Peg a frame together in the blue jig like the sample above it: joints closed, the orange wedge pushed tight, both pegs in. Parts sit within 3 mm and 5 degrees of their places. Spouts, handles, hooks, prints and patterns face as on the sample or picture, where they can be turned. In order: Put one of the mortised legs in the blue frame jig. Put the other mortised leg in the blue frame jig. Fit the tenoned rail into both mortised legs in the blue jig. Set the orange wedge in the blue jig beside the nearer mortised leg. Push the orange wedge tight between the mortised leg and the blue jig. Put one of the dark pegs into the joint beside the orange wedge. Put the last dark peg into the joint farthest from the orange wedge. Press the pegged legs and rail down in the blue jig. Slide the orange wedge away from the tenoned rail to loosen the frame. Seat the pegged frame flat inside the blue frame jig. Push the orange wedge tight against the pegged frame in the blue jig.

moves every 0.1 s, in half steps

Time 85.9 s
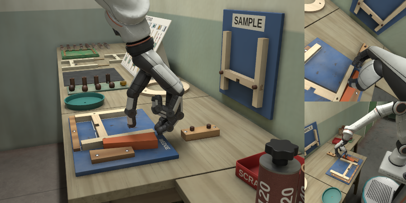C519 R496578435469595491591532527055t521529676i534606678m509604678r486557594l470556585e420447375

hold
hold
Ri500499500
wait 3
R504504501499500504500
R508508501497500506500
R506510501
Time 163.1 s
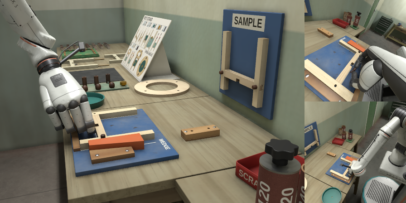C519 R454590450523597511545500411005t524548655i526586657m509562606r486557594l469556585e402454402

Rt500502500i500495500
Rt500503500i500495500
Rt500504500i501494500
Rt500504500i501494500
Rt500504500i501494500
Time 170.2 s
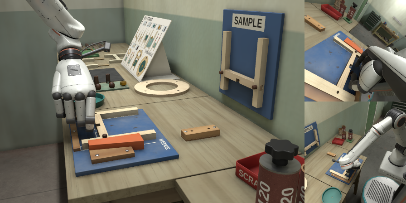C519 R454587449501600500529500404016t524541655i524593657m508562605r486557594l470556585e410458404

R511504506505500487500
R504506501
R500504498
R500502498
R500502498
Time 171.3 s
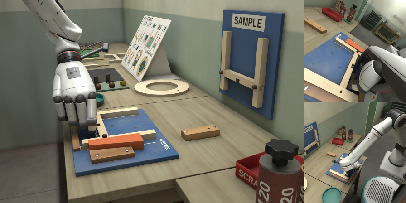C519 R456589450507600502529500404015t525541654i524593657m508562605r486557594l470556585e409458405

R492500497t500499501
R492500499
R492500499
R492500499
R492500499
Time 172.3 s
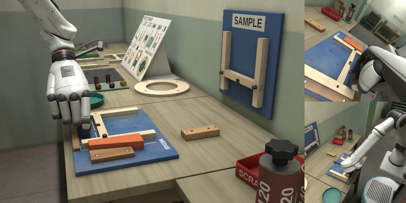C519 R452588452507600502529500404016t525540655i524593657m508562605r486557594l470556585e407458405

hold
R498498500
hold
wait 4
R508496499
R516496499
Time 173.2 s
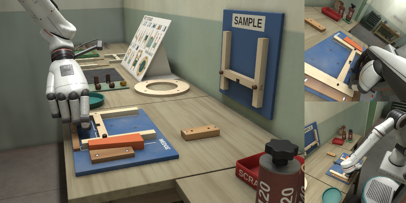C519 R451587452507600502529500404016t525540655i524593657m508562605r486557594l470556585e407458405

R522500490
R522504482
R515504486
R505504495
R498504498500500500500
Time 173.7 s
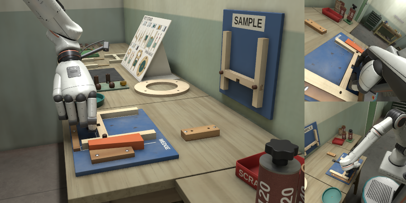C519 R456588450507600502529500404016t525540655i524593657m508562605r486557594l470556585e409458405

R498504498
hold
Rt499500500
hold
hold
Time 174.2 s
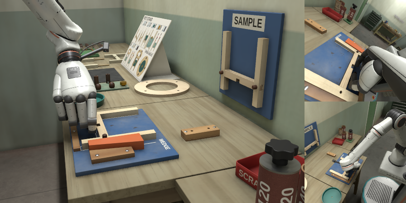C519 R456589450507600502529500404015t524541654i524593657m508562605r486557594l470556585e409458405

R496502497
R492500499
R490500500
R490500500
R492500501
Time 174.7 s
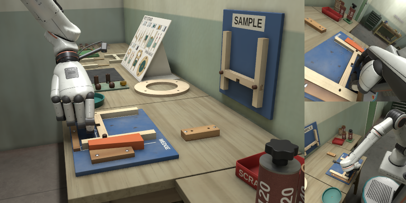C519 R454589450507600502529500404015t524541654i524593657m508562605r486557594l470556585e408458405

R492500501
R492500501
R492498501t500500501
R491498502
R491498504
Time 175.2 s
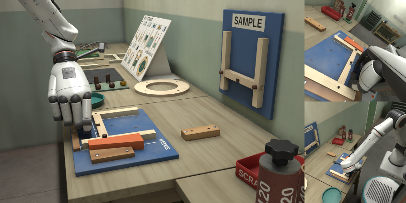C519 R453589451507600502529500404014t525543655i524593657m508562605r486557594l470556585e408458406

R491496502
R491494502t499496501
R490492508
R490492512t499495500
hold
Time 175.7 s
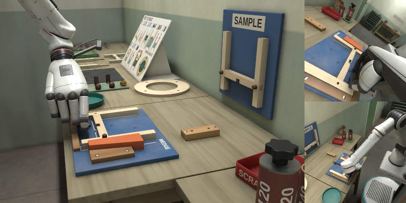C519 R450587453507600502529500404016t524540655i524593657m508562605r486557594l470556585e406458406

Rt500500499
hold
Rt500502500
hold
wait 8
R501498496500490502500t500504500i500496500
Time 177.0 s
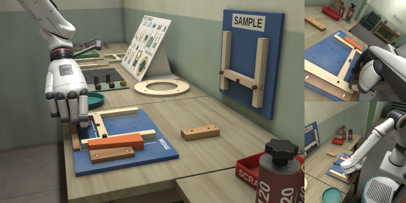C519 R450587453507600502529500404015t524541655i524593657m508562605r486557594l470556585e406458406

R503498494499480504500t500501499i500498499m500500499r500500499l500500499
R503498492497474506500t500503499i500496499m500500495r500500496l500500496
R504498491497470506500i501496499r500500496l501501496
R503498492497470504500m500500495r500500496l501501496
R503498492497474504500t500498501i500501501m500500505r500500503l500499503
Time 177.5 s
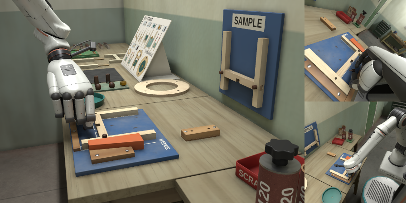C519 R451587452502600501549500413009t524544654i525588656m509562600r486557590l470556581e405456403

R503498494499480504500t501500500i500499500m500500504r500501503l500499503
R501500494500488502500t500501501i499501501m500500505r500501504l500499504
R501504496
R500508498r500500501
R500510498
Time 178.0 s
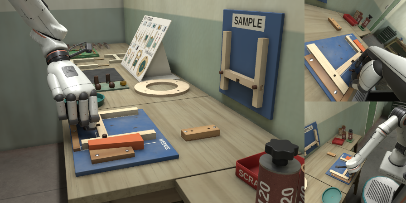C519 R451588451500600500560500420009t524545655i525589657m509562605r486557594l469555585e404455402

R500508498
R498506498
R498504498
hold
R500502498i500499500
hold
Ri500499500
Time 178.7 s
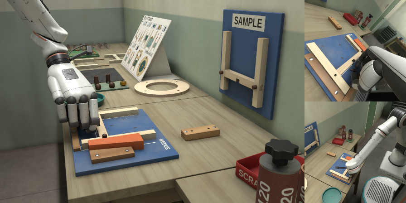C519 R451590451500600500559500420009t524545654i525589656m509562605r486557594l469555585e405455402

Rt500500499
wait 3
Rt500504500i500495500
hold
hold
Rt500503500i501495500
hold
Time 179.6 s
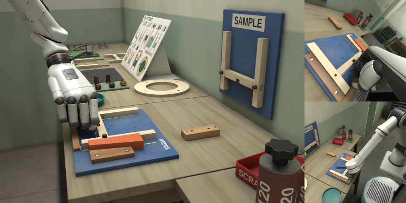C519 R451590451500600500559500420002t525549654i526583656m509562605r486557594l469555585e405455403

R498500498t500503500i501495500
Rt500503500i500496500
Rt500503500i500496500
Rt500500499i500499500r500500499l501501499
Rt500500499i500499499m500500496r500500496l501501497
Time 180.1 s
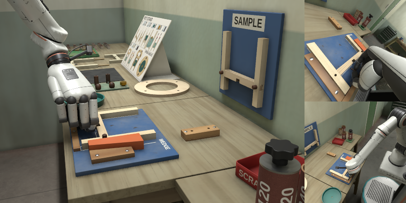C519 R451590451500600500559500420000t525551654i526579657m509562605r486557593l470556584e405455402

Rt500502499i500498499r500500496l501501496
Rm500500495r500500496l500500496
Rm500500496r500501496l500501497
Rm500500496
hold
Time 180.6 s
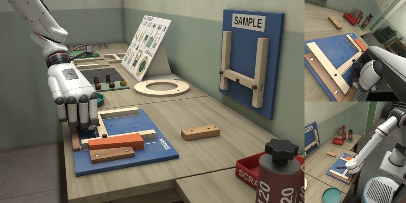C519 R451590451500600500559500420000t524551654i526579656m509562597r486558587l470557579e405455403

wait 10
Rt500503499i500497499m500501499r500501498l500500498
R500498498m500501498r500501497
R500496498m500501497l500501498
R498492498r499501498l501501498
R498492498
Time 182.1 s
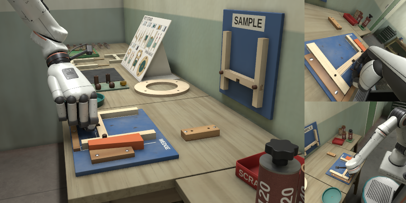C519 R451590451500600500559500420000t524552654i526578656m509563594r486559584l469558576e405455402

R500490498
R500488498
R500486500
R500484500
R500484498
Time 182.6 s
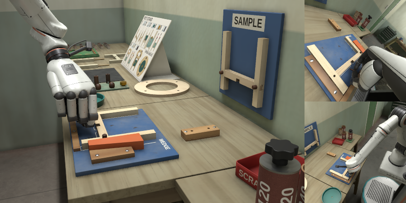C519 R451586451500600500559500420000t524552654i526578656m509563594r486559583l469558575e404454401

hold
R498496498
hold
hold
R500498498
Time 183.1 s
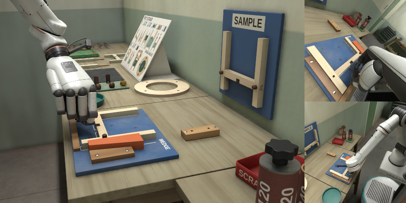C519 R451585451500600500559500420000t524552654i526578656m509563594r486559583l469558575e404453400

hold
hold
R502494500500492502500
R504488501497486506500
R506486503492478509500
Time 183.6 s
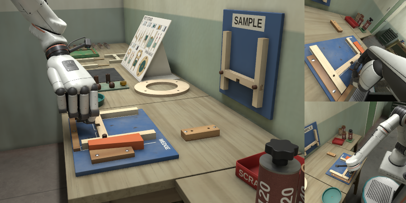C519 R452584451498600499564500423000t524552654i526578656m509563594r486559583l469558575e404453399

R505486505488470512500
R507488507485466514500
R510488510483462513500
R510490512481462513500
R508490512479462512500
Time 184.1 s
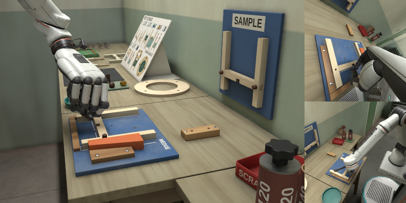C519 R453581453489598482585500447000t524552654i526578656m509563594r486559583l469558575e404454400

R507490516478462510500
R507492516476464510500
R507494516474464507500
R507494518475464505500
R505496517475464505500
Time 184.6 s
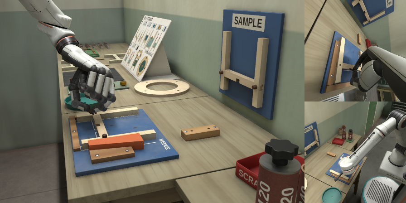C519 R456578456491589455598500480000t524552654i526578656m509563594r486559583l469558575e405458406

R503498519473464503500
R503496519471464501500
R503496519472464499500
R500498520472466497500
R498500520470466495500
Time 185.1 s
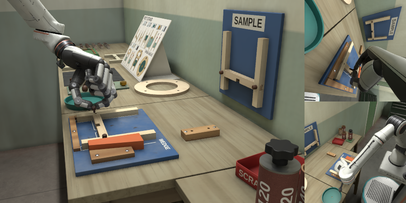C519 R458577461509573433599500513000t524552654i526578656m509563594r486559583l469558575e402465414

R496500520471466493500
R497500518471466491500
R496500520474468489500
R494502519474468487500
R492502519472468485500
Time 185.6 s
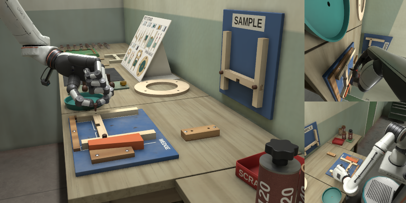C519 R458576466534554423592500540000t524552654i526578656m509563594r486559583l469558575e397471421

R493502517472470485500
R493504515474474485500
R494504511479478484500t501502500
R494502509484484487500i501497499
R497500506489490492500i500498499m500499501r500500501l501499501
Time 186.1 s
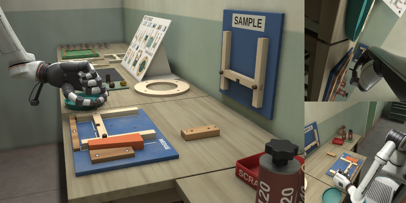C519 R458576471560527425578500562000t525552655i526578656m509563594r486559583l469558575e392478426

R500500502495494495500
Rt500502499m500499502r500500502l501499502
R498500498500500500500
hold
hold
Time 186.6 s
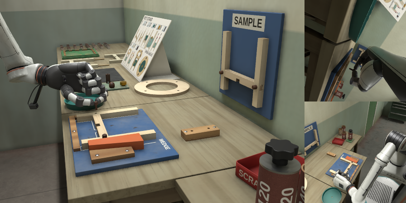C519 R458576471562524426577500564000t525552655i526578656m509562596r486559586l470557578e391479427

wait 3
R501502496
R499506496
R496508497
R496506499
R498504498
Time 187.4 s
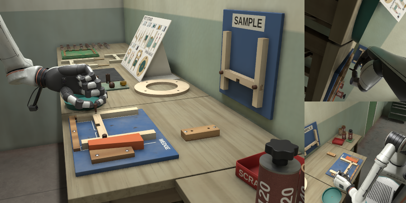C519 R457578471562524426577500564000t525552655i526578656m509562596r486559586l470557578e391480427

R500502498
R500502498
hold
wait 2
R498498498
R496500499
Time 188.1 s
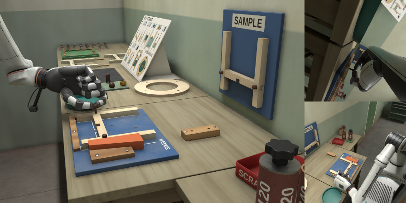C519 R457578471562524426577500564000t525552655i526578656m509562596r486559586l470557578e391480428

hold
hold
R500500498
R500502498
R500502498
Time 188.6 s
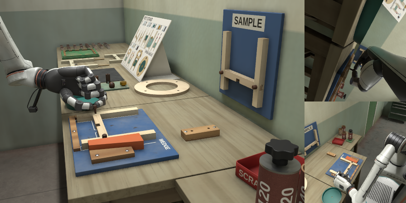C519 R457579471562524426577500564000t525552655i526578656m509562596r486559586l470557578e391481428

R500502498
hold
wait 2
R500500498
R500502498
hold
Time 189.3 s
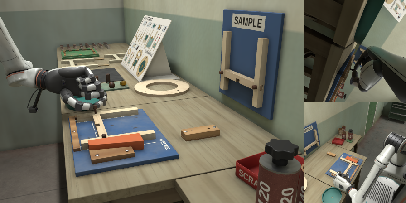C519 R457580471562524426577500564000t524552654i526578656m509562596r486559586l470557578e391481428

R500502498
R500502498
hold
R500500498
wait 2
R500498498
R500496498
hold
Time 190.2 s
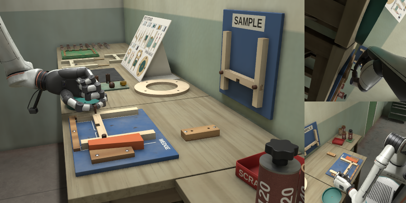C519 R457580471562524426577500564000t525552654i526578656m509562596r486559586l470557578e391482428

hold
hold
Rt500501500i500499500
Rt501500500i500499500
Rt500499500i500501500
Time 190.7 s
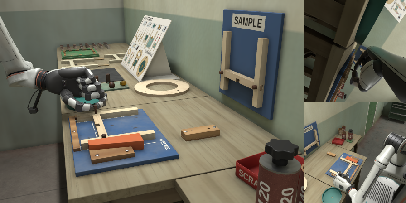C519 R457580471562524426577500564000t525552655i526578657m509562596r486559586l470557578e391481428

Rt500498500i500502500
Rt500497500i500503500
Rt500494500i499508500m500500503r500500503l500499502
Rt500496500m500499505l500498504
Rm500498505r500500503l500499505
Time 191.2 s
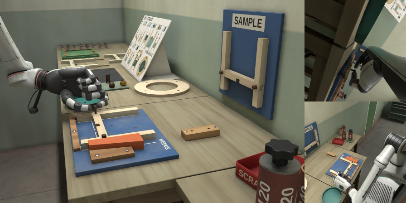C519 R457580471562524426577500564006t525546655i525586657m509561599r486559588l469556580e391481428

Rm500499504r500500503l501500502
Rm500500503r500500503l501500503
hold
Rm500501502r500499502
Rm500501502
Rr500499501
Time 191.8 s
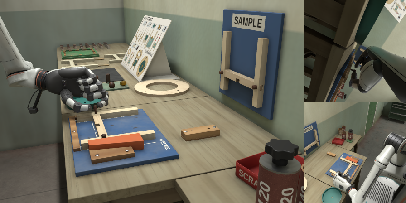C519 R457580471562524426577500564007t525546655i525587657m509561605r486558593l470555584e391481428

Rr500499501
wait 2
R498496502
R495492503
R493486505
R493480505
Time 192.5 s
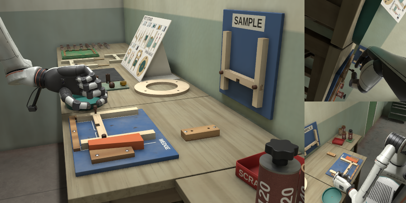C519 R456578473562524426577500564007t525546655i525587657m509561605r486557594l470555584e390481428

R493472505
R495466503502500500500
R498474500509502506500
R503488496518504512500
R505494493526508515500
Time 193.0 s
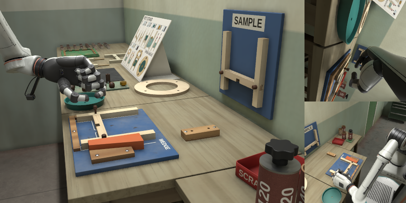C519 R455573473559534427578498563007t525546655i525587657m509561605r486557594l470555584e390475424

R506496491531508520500
R506494491535508521500
R506494491535508521500
R504494491535508521500
R504496491535508521500
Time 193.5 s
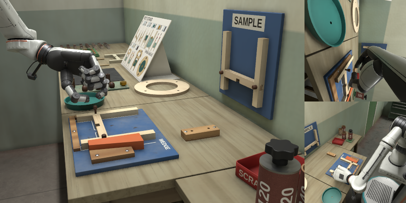C519 R456574472545566439583495555007t525546655i525587657m509561605r486557594l470555584e394463413

R506496491534508523500
R506498491534508523500
R506498489535510521500
R504498489535510521500
R504498491535508521500
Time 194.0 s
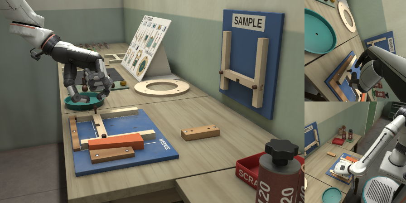C519 R456575471525589462588495547007t525546655i525587657m509561605r486557594l470555584e397452399

R506500491535508521500
R506502491535508521500
R504502491533508520500
R504502491533508520500
R504502491529508518500
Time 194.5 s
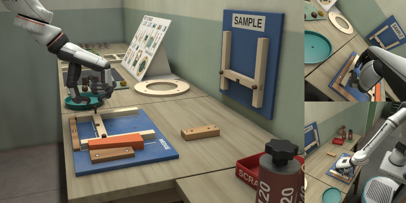C519 R457577471506599490592498539007t525546655i525587657m509561605r486557594l470555584e400445386

R504500491524506515500
R501500494517504509500
hold
R500498498502500502500
R500498498
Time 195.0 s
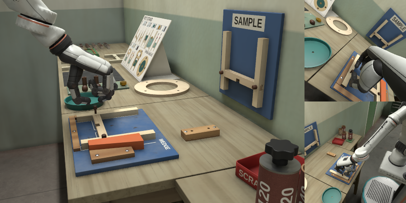C519 R457577471499600500593501537007t525546655i525587657m509561605r486557594l470555584e400444382

hold
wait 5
R500500500t499505500i500495500
R499500504500500498500
R500500502t500504500i501495500
R500502500t500503500i501494500
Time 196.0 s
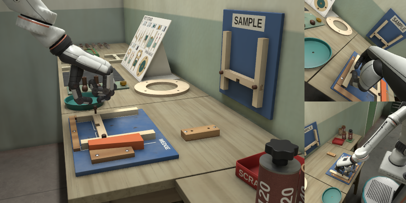C519 R457578471500600500593500537000t524550655i525583657m509561605r486557594l470555584e400444383

R500504498t500503500
R500504498t500503500i500494500
R498502498t500504500i500495500
R498502498t500504500
R500502498t500504500
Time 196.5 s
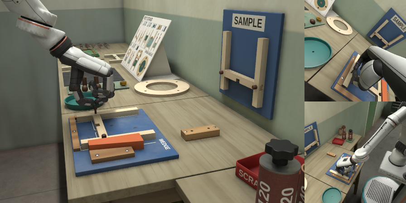C519 R456579471500600500593500537000t524555655i526575658m509561605r486557594l470555584e401444383

R500502498t500501499i500499499
R500502498t501503498i501495498m499501499r500500499l500500499
R498504498t501502498i501496498m500500496r500500496l500501497
R499508496t500502499m500500495r500500496l501500496
R501510496i500498499m500500496r500500496l501501496
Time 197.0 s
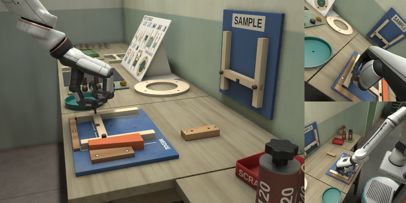C519 R457580472500600500593500537000t525556654i527573656m509562601r486557590l470556582e401444384

R501514496t501506497i501494497m500501497r500501497
R498518498t502511495i502490495m500500496r500501496l500501497
R499518496t502513494i502488494m500500496r500501496l500501497
R499518496m500500496r500501496l500501497
R499518496m500500496r499501496l500501497
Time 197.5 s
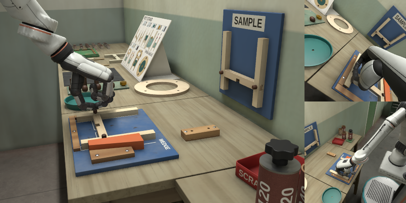C519 R457583472500600500593500537000t524557654i527572655m509562595r486558584l470557576e402446386

R499518496m500500496r499501496l500501497
R499520496m500501496l500501497
R499526496r500502498l500501498
R497530495m500502498
R497534493r500502499
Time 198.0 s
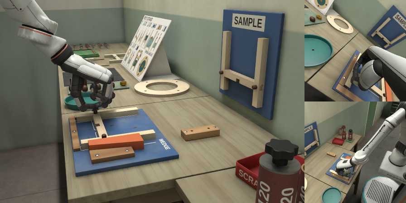C519 R457584472501600501593499537000t524557652i527572654m509564590r486560580l469559573e402446387

R497538493
R497540493
hold
hold
R497528493
